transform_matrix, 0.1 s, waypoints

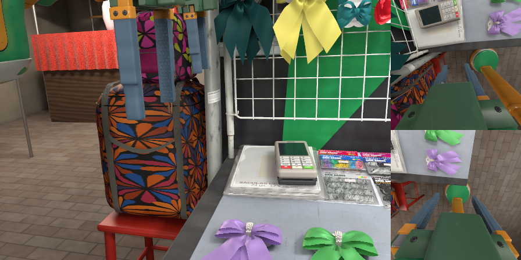R 324 60 979, 0 0 -100, 0 -100 0, 80. L 289 373 986, 4 5 -100, 1 -100 -5, 40. Camera 494 -318 1054, -30 92 -26, 95 29 -6
right matrix: 1.000 0.000 -0.001 0.324 0.000 -1.000 -0.002 0.060 -0.001 0.002 -1.000 0.979; gripper: 0.080
left matrix: 0.999 0.012 0.040 0.289 0.010 -0.999 0.052 0.373 0.041 -0.052 -0.998 0.986; gripper: 0.040

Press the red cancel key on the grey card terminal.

right matrix: 1.000 0.000 -0.001 0.324 0.000 -1.000 -0.001 0.060 -0.001 0.001 -1.000 0.979
left matrix: 0.996 0.035 0.083 0.313 0.027 -0.995 0.093 0.373 0.086 -0.091 -0.992 0.971; gripper: 0.020
